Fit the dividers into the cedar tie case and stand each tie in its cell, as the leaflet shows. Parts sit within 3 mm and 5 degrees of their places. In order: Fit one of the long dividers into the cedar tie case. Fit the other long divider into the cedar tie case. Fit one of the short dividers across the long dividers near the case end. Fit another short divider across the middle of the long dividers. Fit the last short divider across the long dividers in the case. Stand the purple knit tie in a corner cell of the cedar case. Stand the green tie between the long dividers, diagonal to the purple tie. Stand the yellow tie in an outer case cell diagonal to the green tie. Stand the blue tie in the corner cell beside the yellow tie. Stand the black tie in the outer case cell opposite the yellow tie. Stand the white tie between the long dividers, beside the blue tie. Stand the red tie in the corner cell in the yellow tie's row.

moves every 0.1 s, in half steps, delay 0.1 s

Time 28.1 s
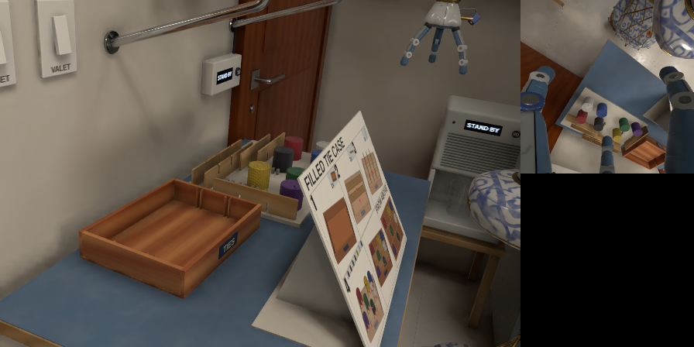C522 R617542570500600500470500404142t500418647i571541647m429541647e679472517

hold
R500494500
R500480500e500482500
R500464500e500464500
R500458500e500456500
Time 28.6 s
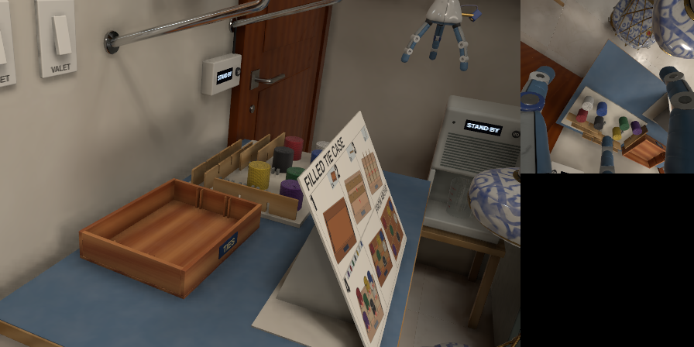C522 R617539570500600500470500404142t500418647i571541647m429541647e679471517

R500462500e500458500
R500474500e500470500
hold
hold
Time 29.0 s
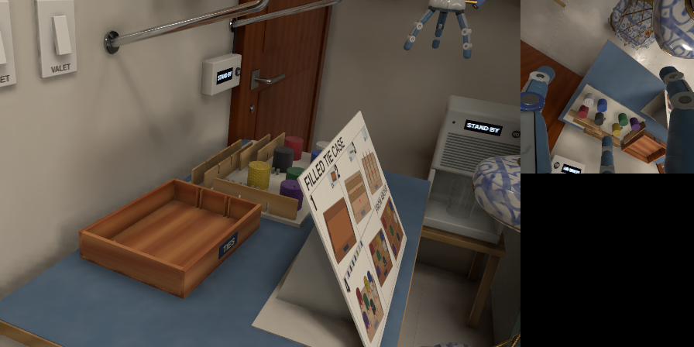C522 R617532569500600500470500404142t500418647i571541647m429541647e679462517

hold
hold
hold
R500502500
R496510500496504500500
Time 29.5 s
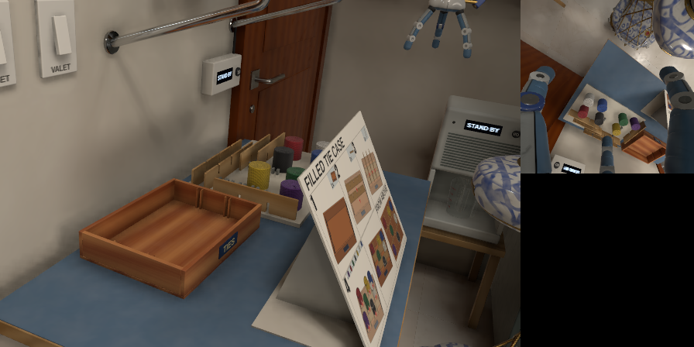C522 R617532569500600500470500404142t500418647i571541647m429541647e679462517

R490526501490514499500
R482548501484526497500
R474568501480538493500
R470584504477550491500e413516525
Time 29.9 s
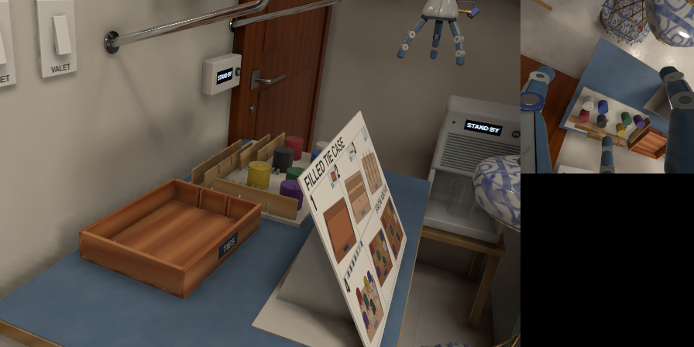C522 R614540569501600491457492410142t500418647i571541647m429541647e673462519

R469598510477560489500e397524522
R471604514483568487500e391534516
R475606523489574485500e387546513
R482604533497578484500e386556503
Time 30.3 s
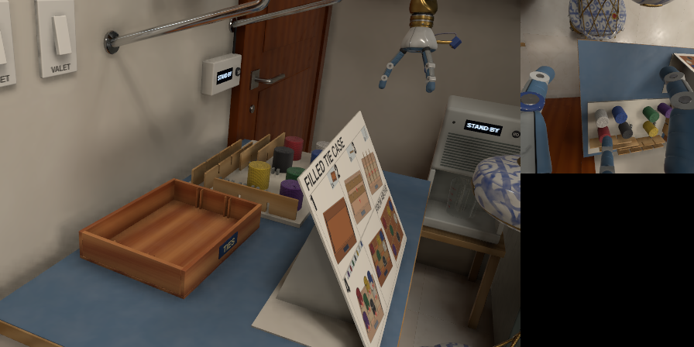C522 R608562571502597475420487441142t500418647i571541647m429541647e652468524

R489598545507578486500e389564494
R493586554515576487500e399570486
R497568558521568489500e413570481
R501552558524558491500e427568476
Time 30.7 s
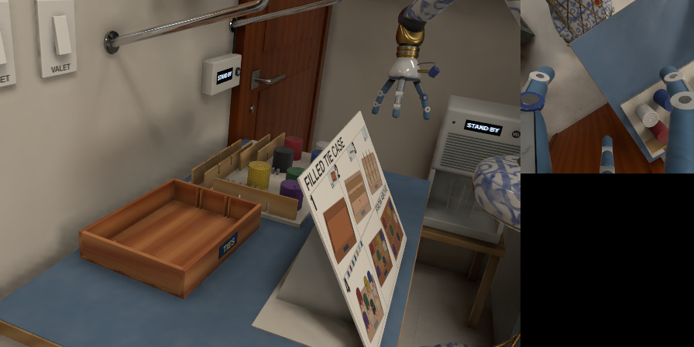C522 R605582582500598480400498493142t500418647i571541647m429541647e627482524

R503538554526548495500e440562475
R501524544524536497500e457550476
R500512532518524499500e471536482
R501506518510512499500e485518489
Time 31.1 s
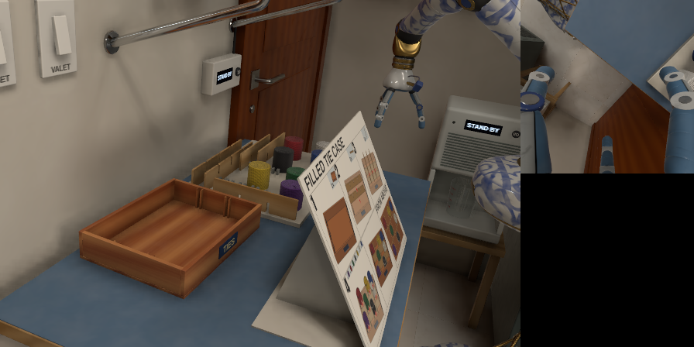C522 R605589593500600497403501526142t500418647i571541647m429541647e614496520

Re494506494
hold
R500500500
hold
B500501500
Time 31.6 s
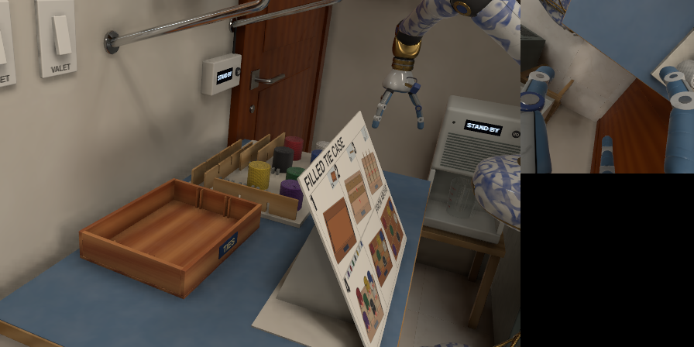C522 R605589595500600500404500529142t500418647i571541647m429541647e612498519

B502506499
B506514498
B510523497
B513533495
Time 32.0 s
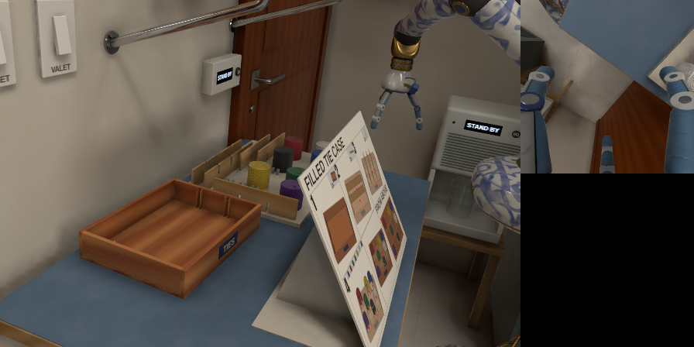C522 R603589592500600500404500529142t500418647i571541647m429541647e610498517

B516541494
B519548493
B522554492
B524559491
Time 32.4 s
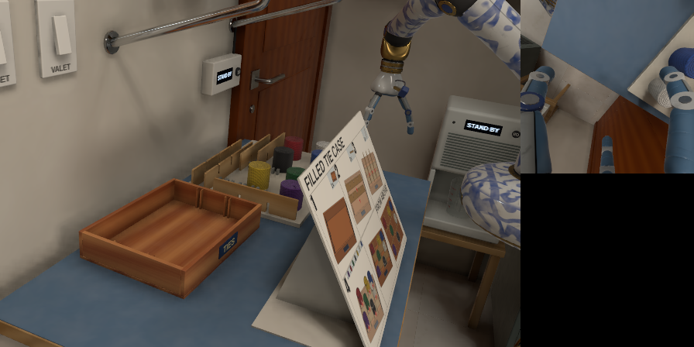C522 R592589578500600500405500531142t500418647i571541647m429541647e599498504

B525561491
B525562491
B525562490
B524562490
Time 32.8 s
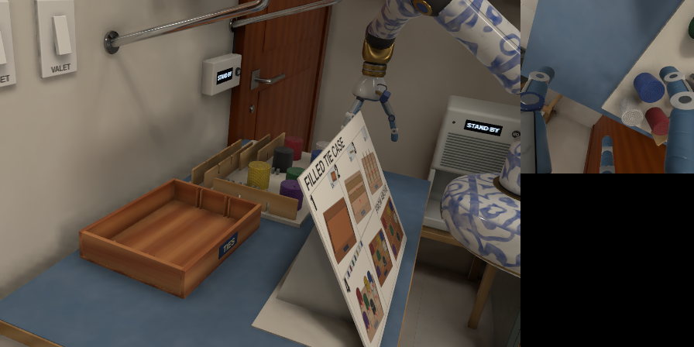C522 R576589558500600500406500534142t500418647i571541647m429541647e581498485

B523558492
B521553493
B519546493
B516540494
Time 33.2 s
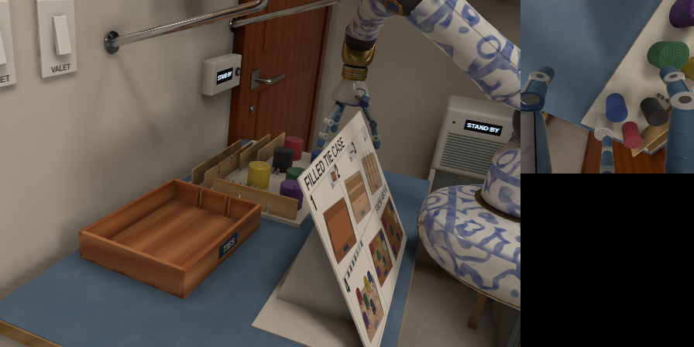C522 R560589540500600500407500536142t500418647i571541647m429541647e563498466

B513532495
B509523496
B505513498
hold
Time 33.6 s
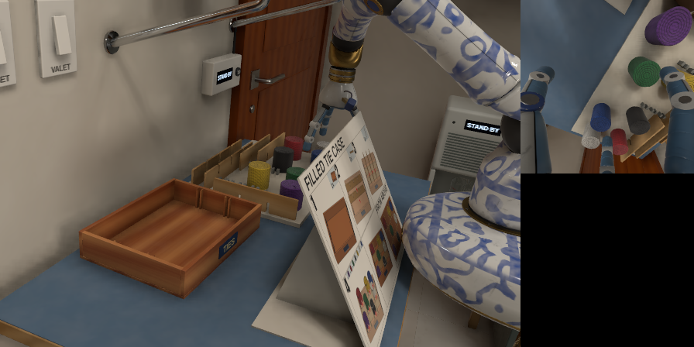C522 R552589531500600500407501537142t500418647i571541647m429541647e552498456

hold
hold
hold
hold
